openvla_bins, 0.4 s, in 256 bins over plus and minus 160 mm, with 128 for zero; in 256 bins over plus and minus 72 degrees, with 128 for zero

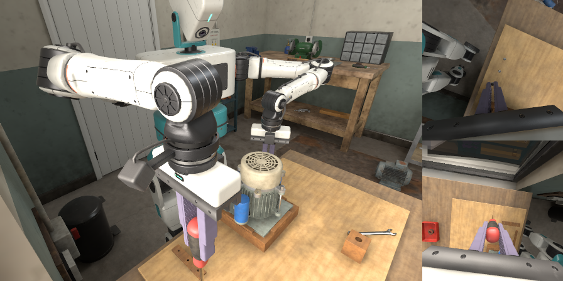R -20 170 387, 2 87 49, -70 -33 63, 28. L 208 99 882, 3 87 49, 97 10 -23, 8. Base. Camera 597, -2 -87 -49

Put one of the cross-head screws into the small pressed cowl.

128 128 128 128 128 128 1 127 53 85 128 128 128 0 128 128 128
